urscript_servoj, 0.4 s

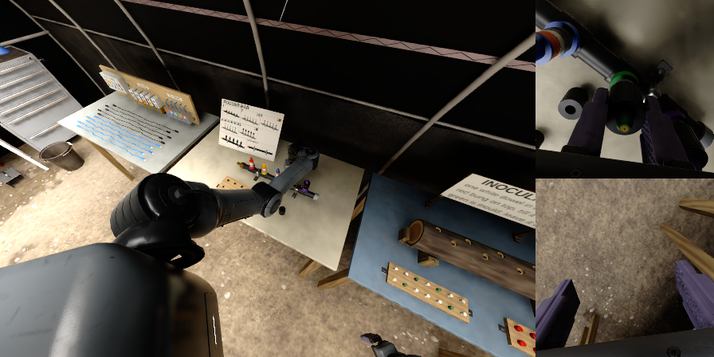R joints 7 -2 -10 92 -2 -99 12, 469 -163 925, 0 0 -100, 0 100 0, 94. L joints 36 15 31 51 76 -83 146, 466 569 935, 0 0 -100, 96 -27 0, 33. Torso joints 597. Base. Head 73 55. Camera 181 69 1720, 16 55 -82, 96 -29 0
servoj([0.1273, -0.0282, -0.1808, 1.5996, -0.0297, -1.7300, 0.2122]) # right
rq_move(0) # right
servoj([0.6264, 0.2531, 0.5375, 0.8825, 1.3266, -1.4427, 2.5423]) # left
rq_move(164) # left
set_torso([0.597])
set_base([0.000, 0.000, 0.0000])
set_head([1.2816, 0.9577])

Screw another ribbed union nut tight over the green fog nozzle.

servoj([0.1280, -0.0283, -0.1808, 1.5983, -0.0297, -1.7292, 0.2122]) # right
servoj([0.5015, 0.2775, 0.4398, 1.0130, 1.0526, -1.5895, 2.0308]) # left
rq_move(180) # left
